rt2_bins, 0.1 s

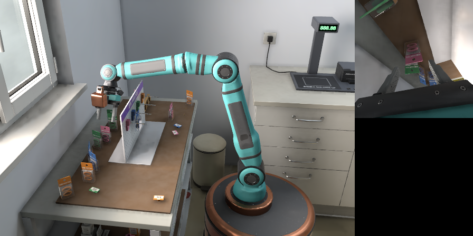R 782 161 957, 5 42 -90, -100 10 -1, 70. Camera 76 1535 1768, 21 -85 -48, -97 -24 -1

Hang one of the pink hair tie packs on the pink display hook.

0 128 130 122 128 130 128 93
